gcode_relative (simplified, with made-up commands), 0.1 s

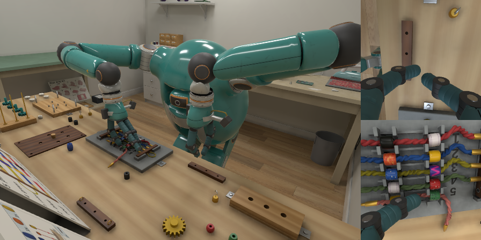R 435 -35 34, 0 14 -99, 1 99 14, 84, tips 0 -8 143, 12 82 143, -12 104 128. L 381 243 93, -7 0 -100, 100 0 -7, 48, tips 0 9 145, 12 -9 146, -12 -103 128. Base. Camera 851 517 434, -73 -54 -42, -60 80 4

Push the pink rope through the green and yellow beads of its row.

T1 G91 G1 X-0.1 Y-0.2 Z6.7 A0.0 B0.0 C0.0 S85.3
T2 G91 G1 X0.0 Y0.0 Z0.0 A0.0 B0.0 C0.0 S48.4
